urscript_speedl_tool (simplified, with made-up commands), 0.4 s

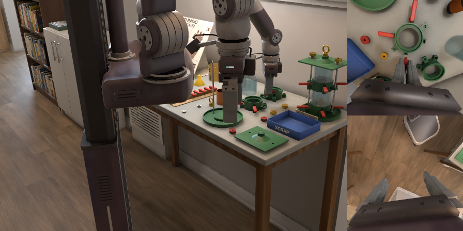R 110 355 797, 0 100 0, 24 0 97, 94. L 353 609 1516, -1 100 0, 10 0 100, 11. Base. Camera 686, -2 42 91, 100 6 0

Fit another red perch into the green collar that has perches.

right: speedl(in_tool([0.001, 0.000, 0.000, 0.00, 0.00, 0.00]), a=5)
right: rq_move(0)
left: speedl(in_tool([-0.007, -0.003, 0.050, -0.01, 0.00, -0.03]), a=5)
left: rq_move(255)
set_base([0.000, 0.000, 0.000])
